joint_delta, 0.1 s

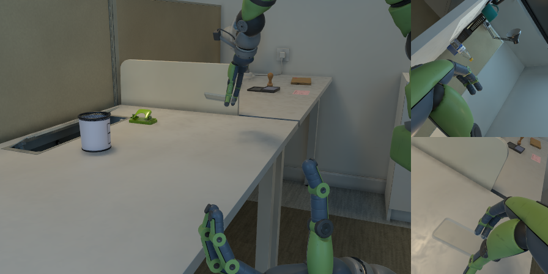R joints -10 33 -81 121 7 11 67, 315 -704 111, 26 1 -97, -55 -82 -15, 60, tips 15 5 147, 22 80 144, 6 80 144. L joints 29 91 34 107 -58 -94 114, 633 28 164, 34 -22 91, -92 12 37, 99, tips 15 16 143, 23 -98 144, 6 -97 144. Torso joints 419. Camera 842 362 340, -37 -88 -28, -92 39 0

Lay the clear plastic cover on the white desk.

R542562498493484547490485t501514501i499486497m500493498 L500500500500500500500501t500500500i500501500m500500500
